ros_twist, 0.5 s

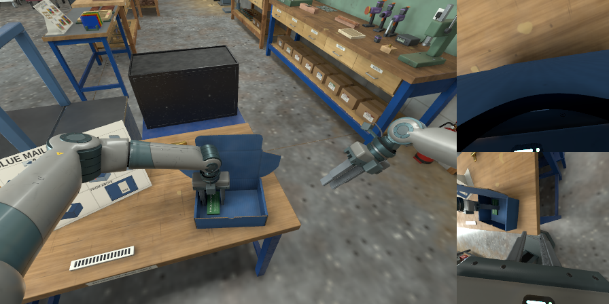R 556 -344 181, -2 50 -86, 3 -86 -50, 35. L 581 60 19, 0 0 -100, 4 -100 0, 62. Base. Head 0 46. Camera 137 -2 768, 69 0 -72, 0 -100 0

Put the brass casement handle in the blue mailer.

right_twist: {linear: {x: 0.000, y: 0.000, z: 0.000}, angular: {x: 0.00, y: 0.00, z: 0.00}}
right_gripper: {position: 0.035}
left_twist: {linear: {x: -0.037, y: 0.008, z: 0.181}, angular: {x: 0.00, y: 0.00, z: 0.00}}
left_gripper: {position: 0.062}
cmd_vel: {linear: {x: 0.000, y: 0.000}, angular: {z: 0.000}}
head: {pan: 0.00, tilt: 0.00}
